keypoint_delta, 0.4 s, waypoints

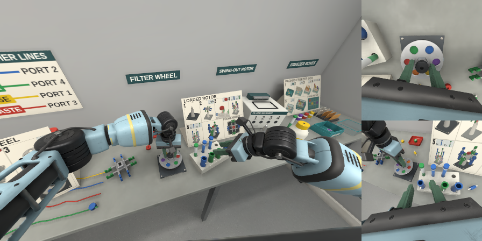R 161 394 326, -52 70 49, 68 0 73, 42. L -53 511 381, 2 100 -1, -100 2 -4, 39. Base. Camera 593, 0 61 79, 100 0 0

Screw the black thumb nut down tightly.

R500500500 L501501500520499457477501543
